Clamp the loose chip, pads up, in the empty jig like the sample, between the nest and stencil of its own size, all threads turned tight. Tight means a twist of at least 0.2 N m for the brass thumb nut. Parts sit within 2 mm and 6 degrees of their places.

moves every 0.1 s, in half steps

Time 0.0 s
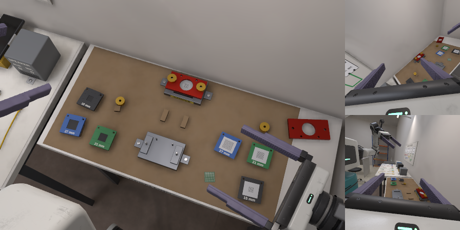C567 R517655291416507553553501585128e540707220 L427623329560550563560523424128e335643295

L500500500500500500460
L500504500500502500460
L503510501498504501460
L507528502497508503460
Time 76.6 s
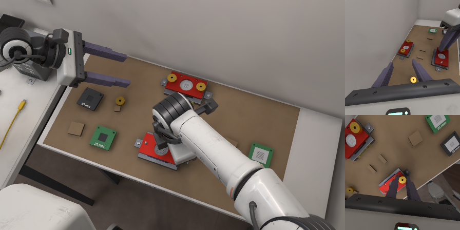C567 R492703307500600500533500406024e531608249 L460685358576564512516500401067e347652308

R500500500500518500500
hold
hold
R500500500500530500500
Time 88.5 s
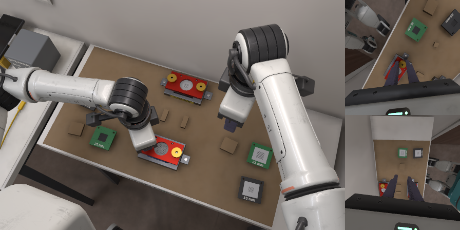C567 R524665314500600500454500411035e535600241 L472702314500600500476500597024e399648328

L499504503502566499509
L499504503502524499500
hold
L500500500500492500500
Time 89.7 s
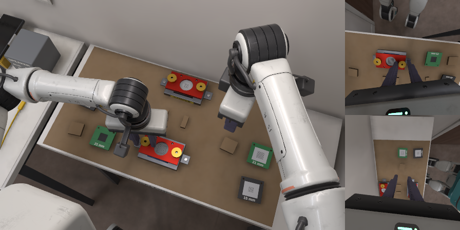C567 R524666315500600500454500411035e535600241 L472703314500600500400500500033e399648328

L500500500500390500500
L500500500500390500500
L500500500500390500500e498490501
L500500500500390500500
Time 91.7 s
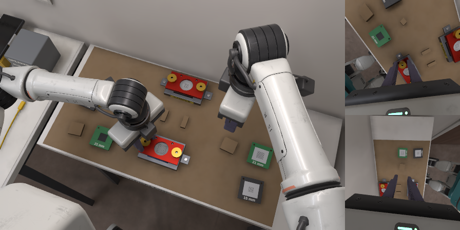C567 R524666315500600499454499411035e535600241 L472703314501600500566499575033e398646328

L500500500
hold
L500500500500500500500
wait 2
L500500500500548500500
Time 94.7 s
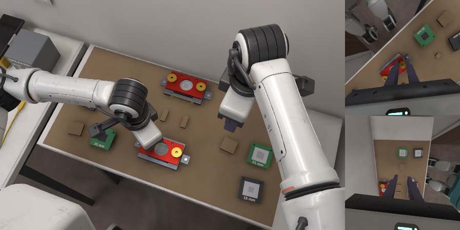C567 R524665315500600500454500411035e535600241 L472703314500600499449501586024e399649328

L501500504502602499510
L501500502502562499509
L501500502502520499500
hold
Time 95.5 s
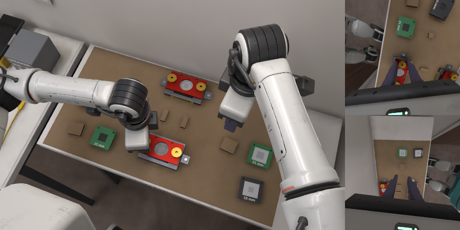C567 R524666315500600500454500411035e535600241 L472703314500600500493500600033e399649328

L500500500500412500500e498490501
L500500500500394500500
L500498500500390500500
L500500500498390501500
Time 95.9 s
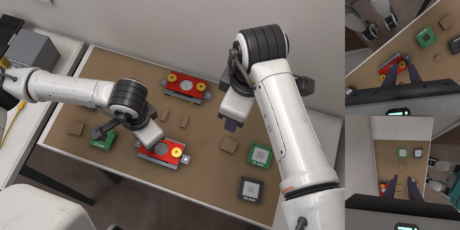C567 R524666315500600500454500411035e535600241 L472703314500600500427500568033e399648328

L500500500500390500500
L500500500500390500500
L500500500499390498500
L500500500499390498500
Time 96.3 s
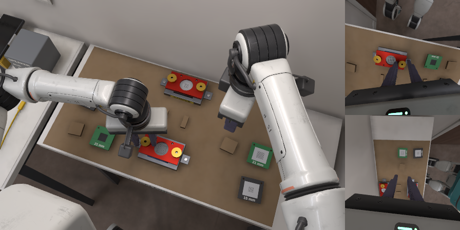C567 R524665315500600500454500411035e535600241 L472703315500600500400500500033e399648328

L500500500500390500500
L500500500500390500500
L500500500500390500500
L500500500500390500500
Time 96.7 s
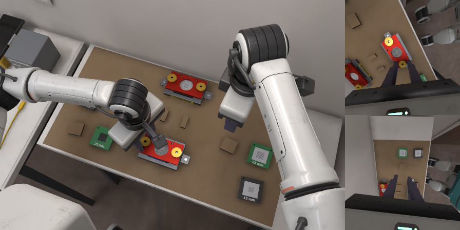C567 R524666315500600500454500411035e535600241 L472703315500600500442500419033e399648328

L500500500500390500500e498492501
L500500500500390500500
L500500500499390498500
L500500500499390498500
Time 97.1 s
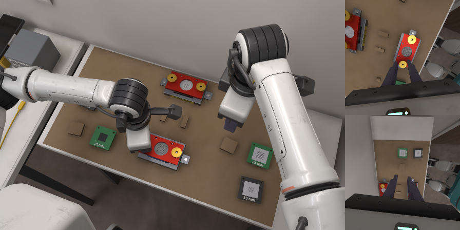C567 R524666315500600500454500411035e535600241 L472703314500600500523500403033e398647328

L500500500500390500500
L499500498500390500500
L500500500500390500500
L500500500500390500500
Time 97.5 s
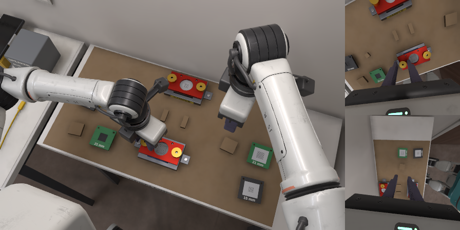C567 R524666315500600499454499411035e535600241 L472703314500600500583500444033e398647328

L500500500498390501500e501494502
L500500500500390500500
L500500500500390500500
L500500500500390500500
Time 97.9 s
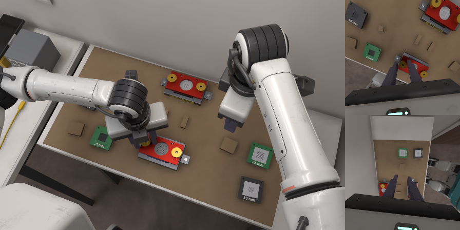C567 R524665315500600500454500411035e535600241 L472703314500600500597500525033e398646328

L500500500500398500480
L500500500500436500500
L500502500
hold
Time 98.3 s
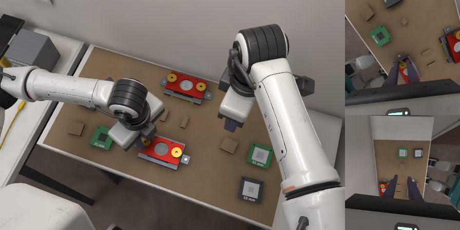C567 R524666315500600500454499411035e535600241 L472703314500600500566500575025e398646328

hold
hold
L500502500500546500500
L500502500500594500500
L500502500500610500500
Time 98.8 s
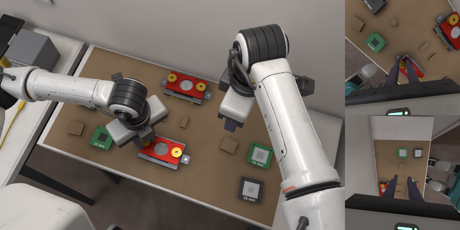C567 R524666315500600500454500411035e535600241 L472703315500600500588500548025e398647328

L500502500500610500500e501498502
L499502498500610500500
L499502498500610500500
L497502499500610500500
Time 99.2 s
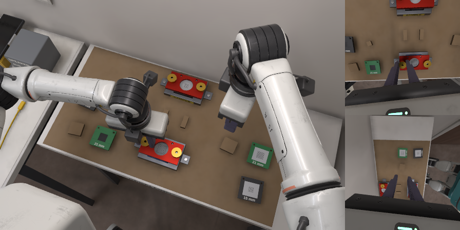C567 R524666315500600499454499411035e535600241 L472703315500600500594500466025e399647328

L497502499500610500500
L497502499500610500500
L496502500500610500500
L496502500501610502500
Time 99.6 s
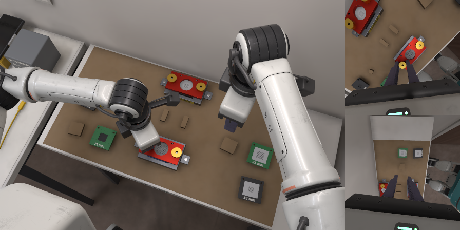C567 R524666315500600500454499411035e535600241 L472703314501600500537500407025e399648328

L496500501501610502500
L496500501501610502500
L494500502501610502500
L494500502500610500500
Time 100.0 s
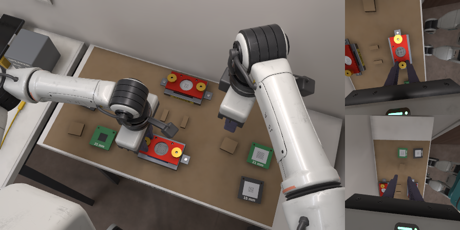C567 R524666315500600500454499411035e535600241 L472703314501600500454500411025e399648328

L495500504502610499500e500492500
L497500503503610501500
L497500503503610501500
L497500503502610499500
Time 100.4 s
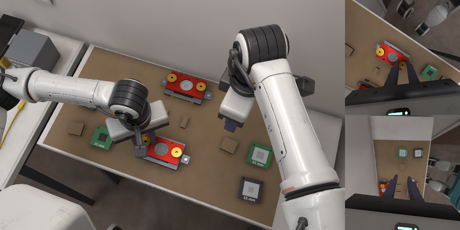C567 R524665315500600500454500411035e535600240 L472703314500600500403500476025e399648328

L498500505502610499500
L498500505502610499500
L500500504502610499500
L500500504502610499500
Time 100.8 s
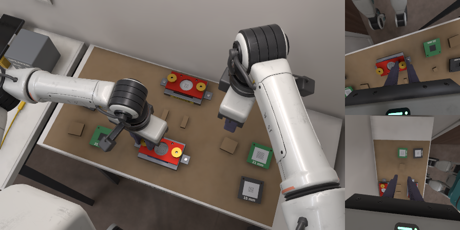C567 R524665315500600500454500411035e535600241 L472703314500600500418501557025e399649328

L500500504502610499500
L500500504502610499500
L501500504502602499510
L501500502502562499508
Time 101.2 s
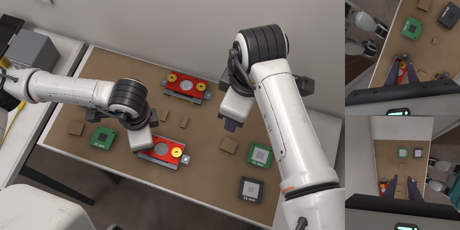C567 R524665315500600500454500411035e535600241 L472703314500600500486500599025e399649328

L501500502502520499500
hold
hold
L500500500500500500500
